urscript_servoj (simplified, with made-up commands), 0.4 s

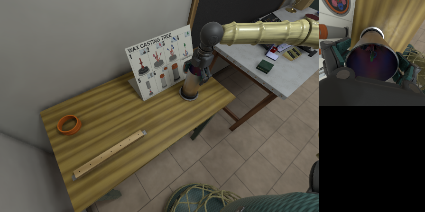R joints 125 67 57 115 102 83 -39, 646 -384 158, 1 1 -100, -99 13 0, 106. Torso joints 589. Base. Camera 414 147 707, 35 -40 -85, -69 -72 6
servoj([2.1804, 1.1659, 0.9876, 2.0028, 1.7729, 1.4573, -0.6829])
rq_move(15)
set_torso([0.589])
set_base([0.000, 0.000, 0.0000])

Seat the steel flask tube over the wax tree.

servoj([2.2037, 1.1625, 0.9970, 1.9971, 1.7944, 1.4824, -0.6855])
set_base([0.000, 0.000, -0.0005])
